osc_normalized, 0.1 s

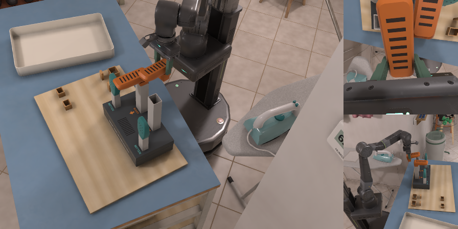R 510 238 331, 7 5 -100, -2 -100 -6, 49. Base. Camera 1171 887 1278, -45 -40 -80, -72 69 6

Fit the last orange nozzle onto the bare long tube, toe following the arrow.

[0.111, 0.071, 0.003, -0.019, 0.031, -0.062, 0.29, 0.000, 0.000, 0.000]
